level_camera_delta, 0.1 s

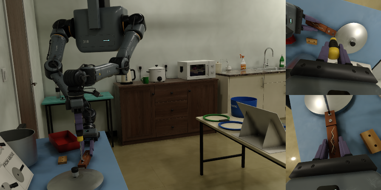R -293 479 1163, 3 71 -71, -100 0 -4, 34. L -288 309 1059, 1 100 1, 28 0 -96, 29. Base. Camera 513, -1 17 98, 100 4 0

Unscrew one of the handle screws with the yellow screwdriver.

R500500500500500500466 L500502500499441501471 B500500500
